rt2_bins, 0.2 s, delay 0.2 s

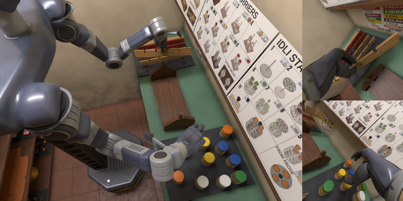R 479 -264 242, 32 20 -93, 80 48 37, 71, tips 15 4 125, 23 90 126, 6 90 125, -10 40 66, -21 39 60. L 504 287 206, -7 -9 -99, -35 -93 11, 1, tips 15 -38 124, 24 -54 125, 6 -54 126, -9 -41 57, -21 -41 52. Base. Camera 308 -485 944, 6 52 -85, 97 -22 -6

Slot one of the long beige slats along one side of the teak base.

0 128 128 128 128 128 128 65 128 128 128 128 128 128 128 128 128 128 128 128 128 128 128 131 104 132 131 128 100 254 128 128 128 128 128 128 128 128 128 128 127 127 128 128 128 128 128 128
